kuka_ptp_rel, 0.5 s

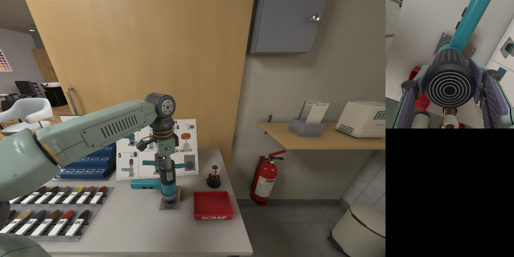R joints -68 119 70 109 56 97 -156, 629 26 975, 0 0 -100, 95 30 0, 57. Torso joints 553. Camera 247 -14 1316, 90 -13 -42, -15 -99 0

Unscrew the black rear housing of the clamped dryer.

PTP_REL {A1 -0.03, A2 0.04, A3 -0.02, A4 0.03, A5 -0.05, A6 -0.01, A7 -0.26}
GRIP(68.4)
